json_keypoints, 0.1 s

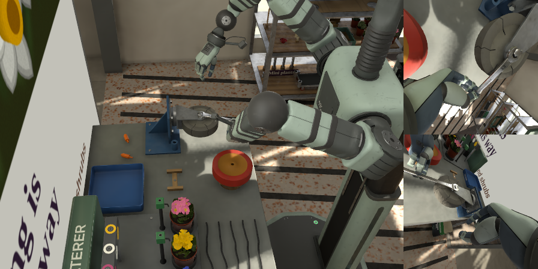R 445 -309 160, 1 -1 -100, 74 67 0, 11, tips 13 23 105, 13 56 105, 5 37 62, -8 34 55. L 363 -146 95, -11 -98 -15, -13 -14 98, 0, tips 12 -34 103, 19 -44 105, 5 -44 105, -8 -36 47. Base. Camera 524 860 1082, -4 -69 -72, -100 4 2
{"right": {"points": [444.0, -307.7, 280.4, 433.5, -319.0, 160.4, 456.3, -298.3, 160.4], "thumb": [12.7, 22.9, 104.6], "index": [12.7, 55.8, 105.2], "middle": [5.4, 36.7, 62.3], "ring": [-8.5, 34.3, 55.2]}, "left": {"points": [376.7, -27.9, 113.1, 362.0, -147.1, 104.8, 364.5, -144.4, 85.1], "thumb": [11.5, -34.0, 103.1], "index": [19.2, -43.9, 104.7], "middle": [5.3, -44.4, 104.8], "ring": [-8.3, -36.3, 46.6]}, "base": [0.0, 0.0, 0.000]}

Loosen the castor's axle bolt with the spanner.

{"right": {"points": [444.4, -308.1, 280.1, 433.8, -319.4, 160.1, 456.8, -298.6, 160.1], "thumb": [12.2, 22.7, 104.8], "index": [12.6, 56.2, 105.3], "middle": [6.0, 36.6, 62.3], "ring": [-8.5, 34.5, 55.3]}, "left": {"points": [359.5, -45.4, 113.4, 362.8, -165.5, 106.1, 364.9, -162.6, 86.5], "thumb": [18.5, -70.8, 77.6], "index": [14.7, -23.5, 92.8], "middle": [3.0, -23.6, 90.1], "ring": [-8.3, -36.4, 46.5]}, "base": [-0.1, 0.1, 0.000]}
